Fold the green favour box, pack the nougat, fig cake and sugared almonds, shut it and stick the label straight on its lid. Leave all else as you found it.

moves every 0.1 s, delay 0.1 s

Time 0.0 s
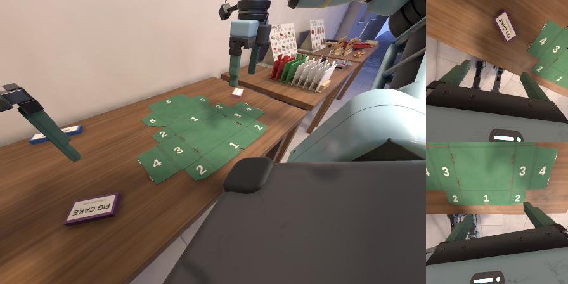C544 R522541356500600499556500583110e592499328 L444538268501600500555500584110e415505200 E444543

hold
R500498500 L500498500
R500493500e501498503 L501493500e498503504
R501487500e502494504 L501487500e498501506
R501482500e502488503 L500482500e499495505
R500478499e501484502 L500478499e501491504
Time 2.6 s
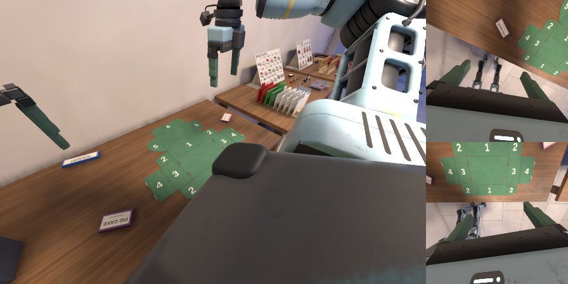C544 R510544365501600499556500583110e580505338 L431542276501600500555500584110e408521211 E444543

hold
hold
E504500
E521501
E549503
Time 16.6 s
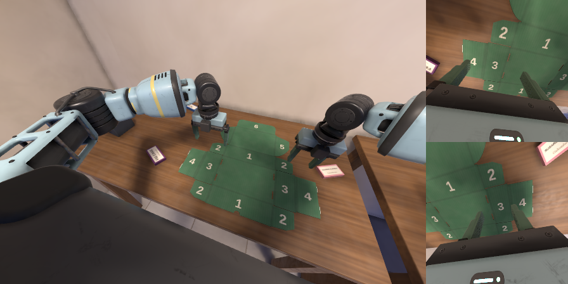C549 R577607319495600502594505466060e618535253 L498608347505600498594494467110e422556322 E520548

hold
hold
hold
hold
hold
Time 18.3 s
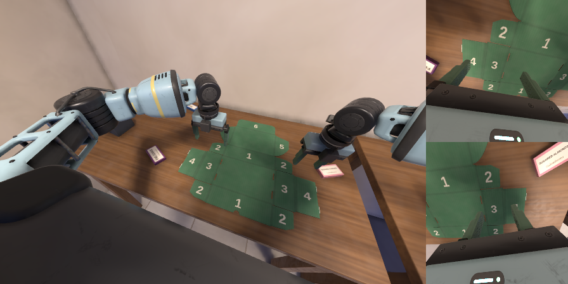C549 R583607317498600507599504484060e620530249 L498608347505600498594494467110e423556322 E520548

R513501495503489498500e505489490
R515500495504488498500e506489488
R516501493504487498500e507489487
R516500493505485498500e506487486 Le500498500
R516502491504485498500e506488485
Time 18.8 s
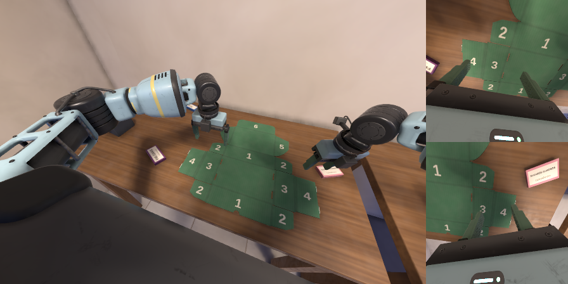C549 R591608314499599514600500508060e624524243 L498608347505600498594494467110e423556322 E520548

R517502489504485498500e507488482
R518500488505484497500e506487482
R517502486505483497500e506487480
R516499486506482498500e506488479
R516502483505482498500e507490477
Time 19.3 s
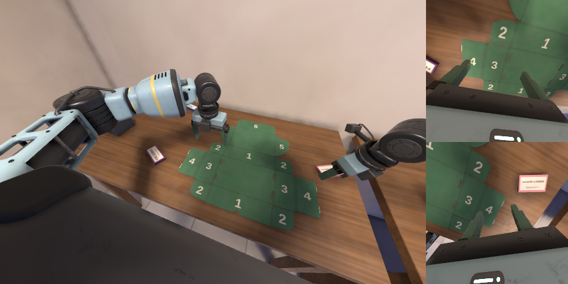C549 R600608307497597522592494538060e627517232 L498607347505600498594494467110e423556322 E520548

R516500482506482498500e507490475
R516500481508482498500e507491472
R515499480509482498500e507493469
R514498480510481497500e508497466
R513495481511481497500e510503461
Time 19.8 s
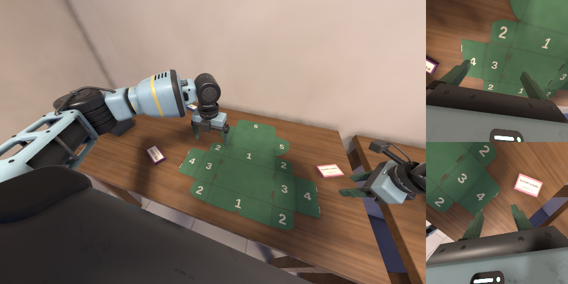C549 R608608296490593535573483566060e631514216 L498608347505600498594494467110e423556322 E520548

R512492482513482497500e510508457
R510492484515484496500e510514454
R507490489515486496500e509521455
R504490493515488496500
R502491496515489496500
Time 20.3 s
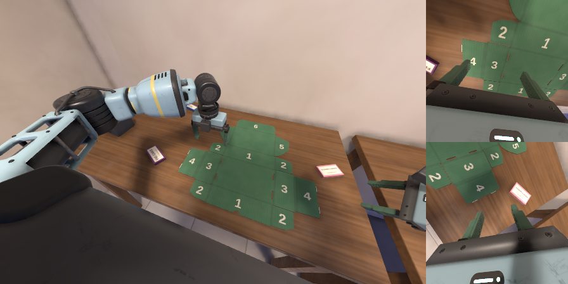C549 R612604289483582555550459577060e637523192 L498608347505600498594494467110e422556322 E520548

R500491499514492497500e504536467
R499493501513495499500e502541471
R500496502511499503500
R500502503507505509500e498547481
R501508504501512517500e496546488
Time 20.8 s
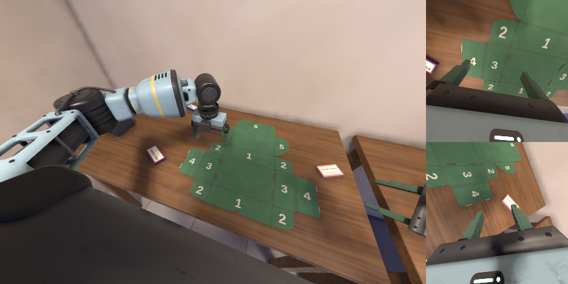C549 R611601290477567570548445569060e637546178 L498608347505600498594494467110e423556322 E520548

R502515504494518525500e496543496
R502520504489522530500e496537503
R501522504485524531500e497530508
R501521504482523530500e497527511
R502517504482523528500e498521513
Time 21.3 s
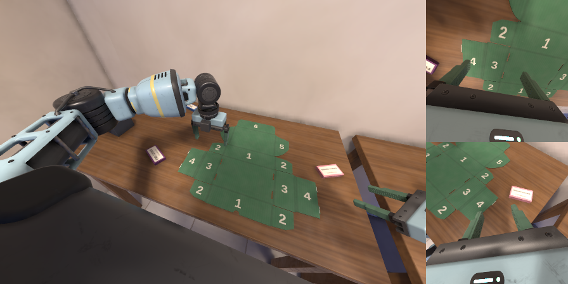C549 R612611292469568566588495547060e635565179 L498608347505600498594494467110e423556322 E520548

R502515504482523525500e498517513
R502513503481522522500e499514515
R503509504481521521500e499511516
R502509505482521519500e499510516
R503507505482521517500e499509517
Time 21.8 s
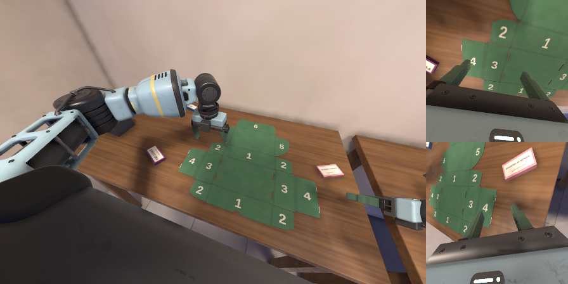C549 R613618295464576554591542501060e635573188 L498608347505600498594494467110e423556322 E520548

R503506504481521516500e500507517
R503504505482521515500e500505517
R503503505482521513500e500504518
R503501505482521511500e499503518
R501500505482521510500e499503519
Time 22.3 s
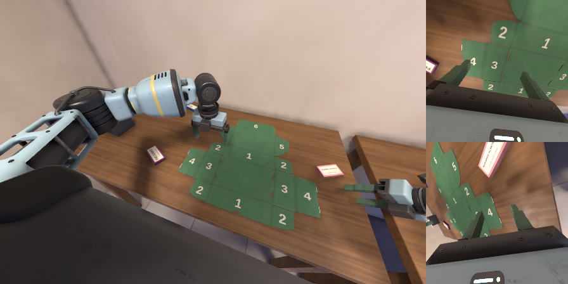C549 R614620297462583541568555451060e634576197 L498608347505600498594494467110e423556322 E520548

R501500506483520509500e499501520
R499500506482520509500e499501522
R498497508483519507500e498500525
R495498511483517505500e497499528
R491497514484513504500e496497532
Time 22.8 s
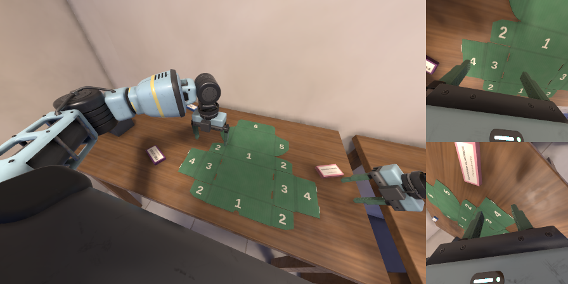C549 R613619302463589525537539416060e633576210 L498608347505600498594494467110e423556322 E520548

R487497516487507501500e495496533
R484496518491501499500e494495533
R482496520494496497500e492493533
R480497521497491496500e491492533
R478496522499487495500e490490533
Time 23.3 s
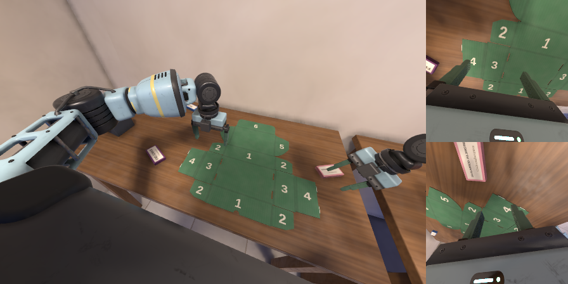C549 R605617312466594511538524411060e629573229 L498607347505600498594494467110e423556322 E520548

R477497521500484494500e488490532
R478495521502482493500e488488530
R478496520503481493500e488487527
R480496518503481494500e487488526
R482494517503482494500e487487524
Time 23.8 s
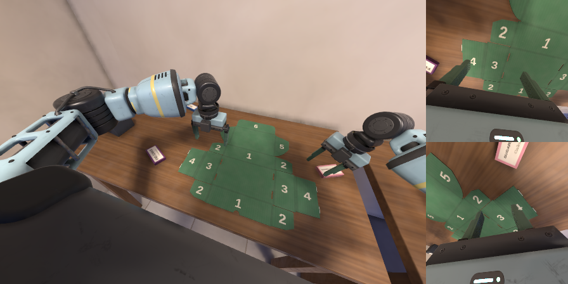C549 R593615323476597504568520429060e622567245 L498608347505600498594494467110e423556322 E520548

R484495515502483493500e488487521
R486495514502484493500e489487519
R488494513502485494500e489488517
R491494511502487494500e490489514
R492495509502489495500e492488511
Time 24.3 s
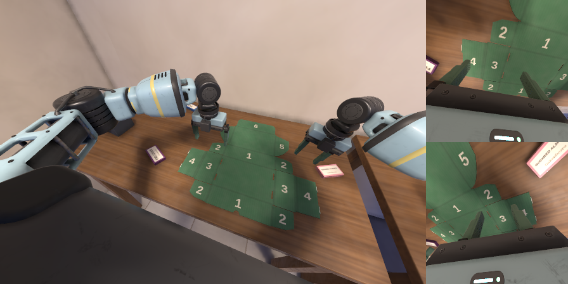C549 R586611330487599502587512453060e616560255 L498607347505600498594494467110e423556322 E520548

R493496508501490496500
R495496507501492496500
R496497505501494496500
R497497504501495497500
R498498503500496499500e497494504
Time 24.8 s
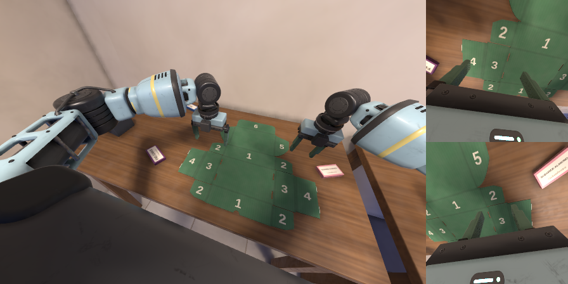C549 R583610333494600502594506466060e612556259 L498608347505600498594494467110e423556322 E520548

R499499501500498499500
hold
R500500500
hold
hold
R500508500 L502507506500500500460
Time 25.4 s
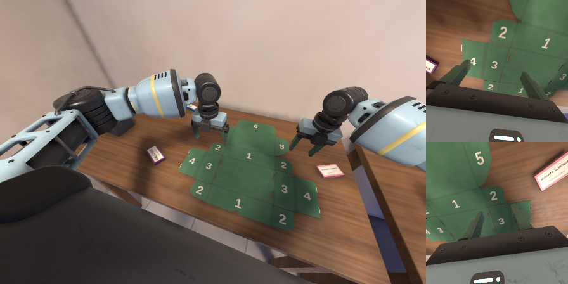C549 R583609334495600502595505468060e612555260 L498607347505600498594494467110e423556322 E520548

R499517501 L504516513500500500460
R498528501 L506526520500499500460
R498535501 L507532525
R499540501500500501500 L507537525500499500500
R499538501 L507537522
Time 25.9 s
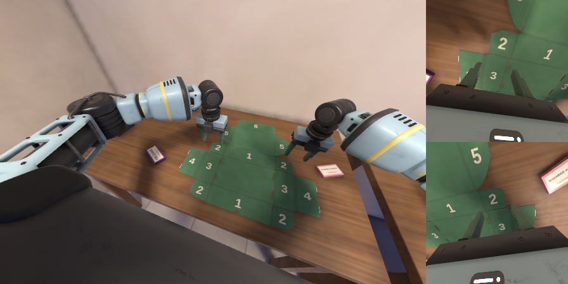C549 R582622334495600502595506468060e610563260 L500620356505600498594494468061e430562322 E520548

R500529500500500500500 L505534513
R499520500 L502528505
R499514500 L500520501
R500511500e498502501 L499514500
R501509500 L500511500
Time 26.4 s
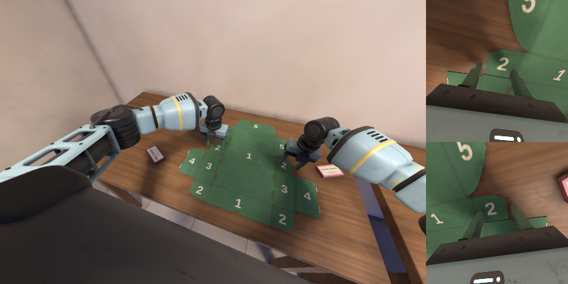C549 R582635334494600502595506468060e608568260 L501635361505600498595495468061e435569320 E520548

R500508500 L501510499
L500506499
R500505500
hold
hold
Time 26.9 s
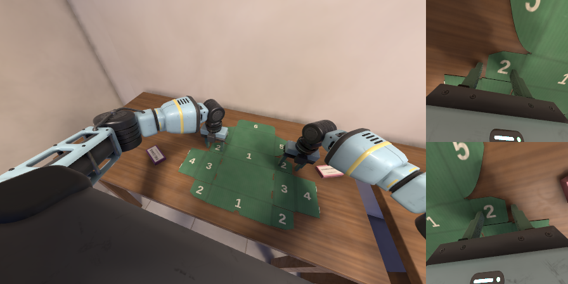C549 R582637335495600502595505468060e607568261 L501637362505600499595495468061e436570321 E520548

R496503501 L505503498
R491501503 L509501496
R487501504 L512501495e507498500
R487501504 L512501495
R490501503
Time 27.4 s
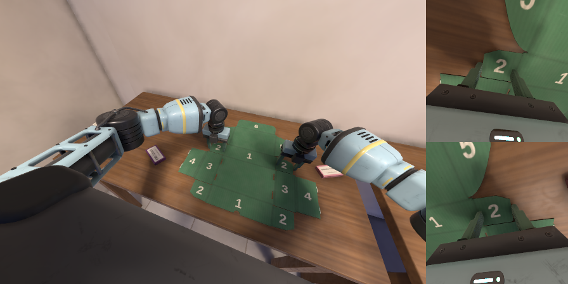C549 R580637335496600501595504468063e605568262 L504637361504600499595496468062e438569321 E520548

hold
hold
R493498502 L507498497
R495494502501499503506 L506494498
R493487502 L507486497
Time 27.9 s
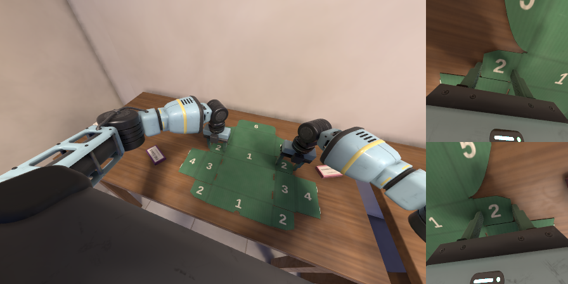C549 R580637335496600501595504468062e606568262 L504636360504600499595496468063e438569320 E520548

R490480503 L509479496
R484474505501500503500 L515474494499500497500
R478471507502500505500 L522472492498500495500
R472473509504499511500 L528474489496501489506
R469479510505499517500 L531480488494501483500
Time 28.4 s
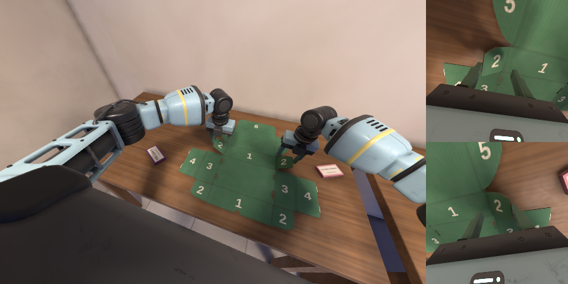C549 R574623338490599504594510468062e606563264 L511622359510599497594490469062e439564322 E520548

R468487511506500519500e503505497 L532489488493501480500e495507499
R469495510506500520500 L532497488492501480500e497511498
R471504510506500520500 L530507489492500481510
R474514509506500518500 L526517490493500482500
R480528507504500513500 L518531493495500488500
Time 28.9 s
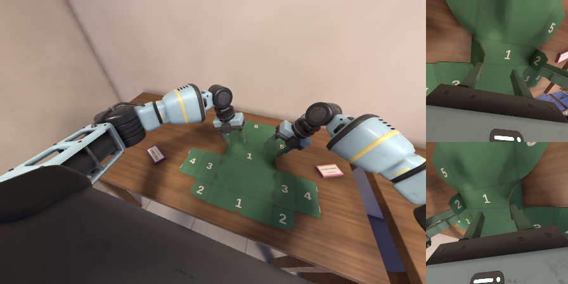C549 R558620343459590514585543471060e606569262 L526620353541590486585457471070e438570321 E520548

R484531507503500508500 L516532496497500492490
R490526503 L510525497
R494521500 L505519497
R498512500 L503510498
R500503500 L501504500
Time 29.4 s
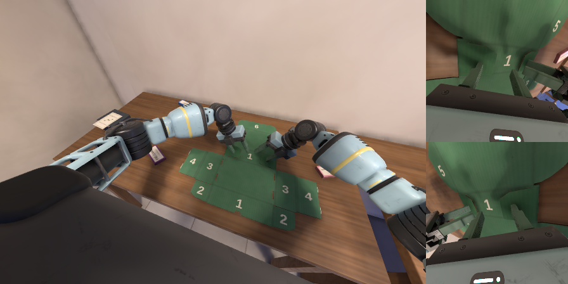C549 R553631344453587516582550473059e602576262 L531631352547587485582450472060e441577318 E520548

R503492499 L498494501
R508480497499500500500 L493482502500500501500
R518471494498500495500e515480498 L482472507502500505500
R527472490496500490500e516474498 L471471510503500510500e486475508
R534480487495500486500 L463480512505500514500e486474507
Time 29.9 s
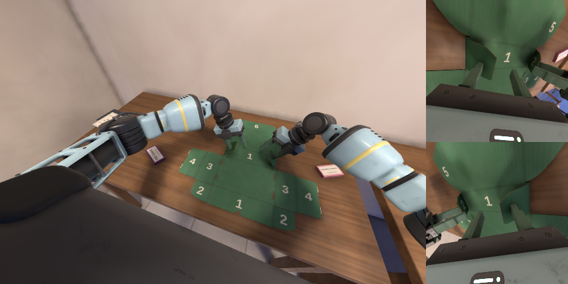C549 R561621341460590514586543471060e607569260 L523621354540591487586458471060e436570320 E520548

R538489482494500484500 L459489510506500516500e485479505
R528497471494500485500 L460497495505500515500
R514500459496500488500 L463500477504500512500
R501502451497500491500 L468503462503500509500
R494507447497500494500 L471506455502500507500
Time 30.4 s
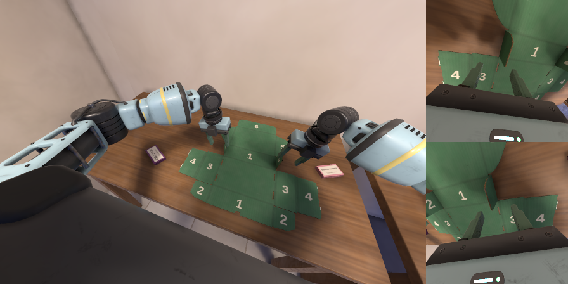C549 R572618324483598506593518468060e618563252 L503618347517598495593482469060e423564320 E520548

R491510447498500496500 L473510452501500505500e470502493
R490511447498500496500e518501475 L474511452500500504500e472502492
R489511446498500496500 L475511452501500504500e475503491
R490512447498500496500 L475512452501500504500e478505491
R491517450498500496500 L476516455500500504500e482507491
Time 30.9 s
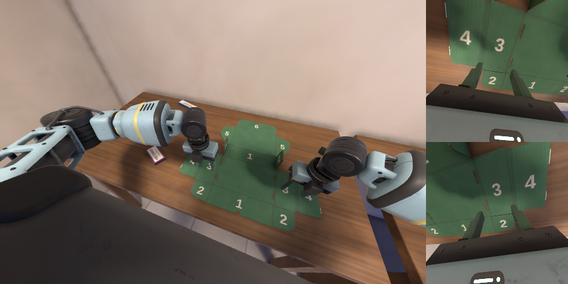C549 R568624295491600504594510468060e627564238 L490624321509600498594491468060e408566316 E520548

R492522457498499497500 L479521461500500503500
R495524475 L489523477500500502500
R498526491499500500500 L496525491
R500521500 L500521499
R499515501 L501516500
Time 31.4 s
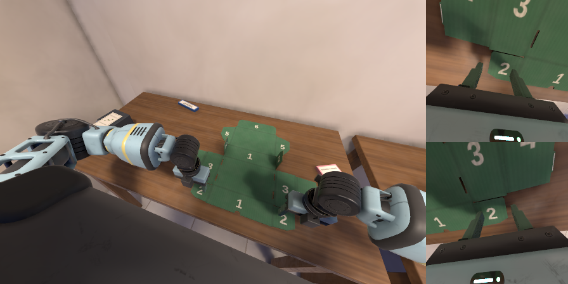C549 R565636282494600502595506468060e628570233 L484636310505600498595494468060e404572312 E520548

R499508500 L501508500
R500503500 L500504500
hold
hold
R496502502 L505502498
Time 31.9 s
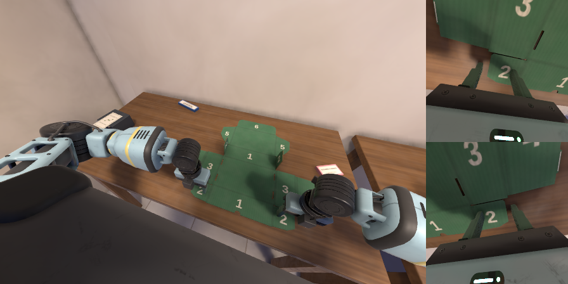C549 R566638283495600502595506468059e628571233 L484637310504600499595495468060e405573313 E520548

R492501503 L510501497
R489500504500500501500 L513501496
R489500504 L513501496
R493500503
L507501498
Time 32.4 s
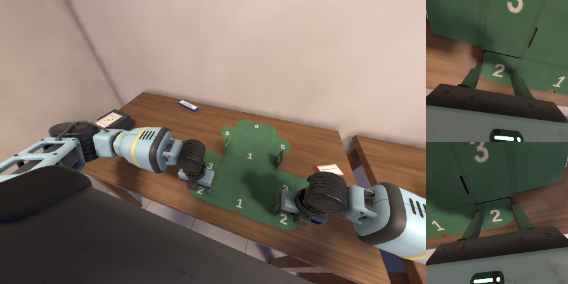C549 R563638284496600501595504468063e626572236 L487637309504600499595496469062e409574314 E520548

L507501498
hold
R494499502501500503507 L507500498
R494494502 L506496498
R494488502 L506491498
R491481503 L507484498
R487477504 L510479497e505490506
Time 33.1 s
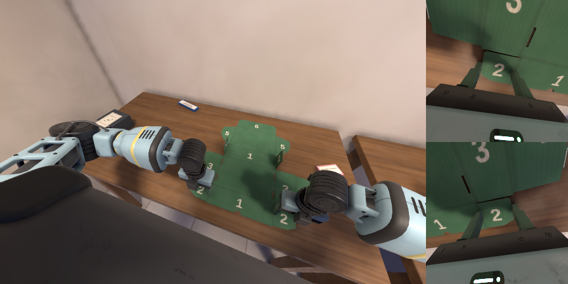C549 R563635284496600501594504467063e626570237 L487635309503600499595496469063e409573314 E520548

R481474506502499505500e498490510 L517474494499501496500e509489507
R475473509504499509500 L523472492498501493507e510492506
R471477510506499514500 L529476490496500487500e503497502
R470484511506499518500 L530483489494500482500
R470492511506500519500 L532491489492501480500
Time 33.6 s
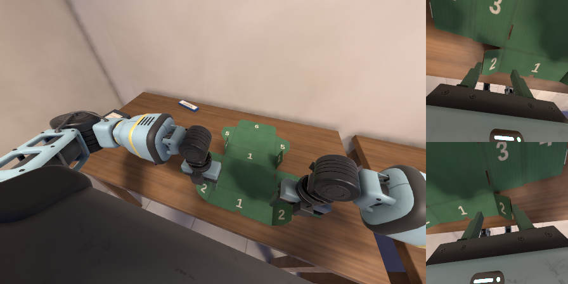C549 R553620287484599506593517468061e626567241 L497621306513599496594486469063e413568317 E520548

R472499510506500519500 L531499489492501480500
R475508509506500518500 L529508490493500481500
R478517508506500516500 L524518491493500483500
R483528507504500511500 L518530494495500488500
R486528506503500507500 L515529495498500492500
